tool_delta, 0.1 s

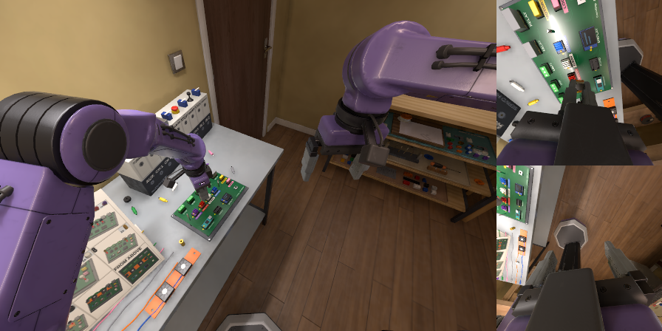R 170 303 260, 0 100 0, 100 0 5, 94. L -161 581 393, 3 100 -5, 51 -6 -86, 14. Base. Camera 1544, 0 74 68, 100 0 0

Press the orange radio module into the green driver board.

R500499500 L520517521504502465486
